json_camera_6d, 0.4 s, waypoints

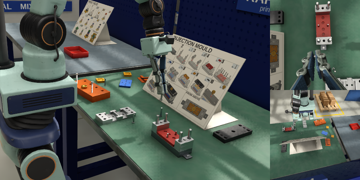R 95 -5 1045, 14 98 16, -70 21 -68, 5. Base. Camera 548, 8 -92 -39
{"arm": {"position": [0.095, -0.005, 1.045], "rotation": [0.702, 0.013, -0.712, -0.698, 0.212, -0.684], "gripper": 0.005}, "base": [0.000, 0.000, 0.000]}

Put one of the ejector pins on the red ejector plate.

{"arm": {"position": [0.119, 0.058, 0.978], "rotation": [0.541, 0.001, -0.841, -0.832, 0.151, -0.534], "gripper": 0.000}, "base": [0.000, 0.000, 0.000]}
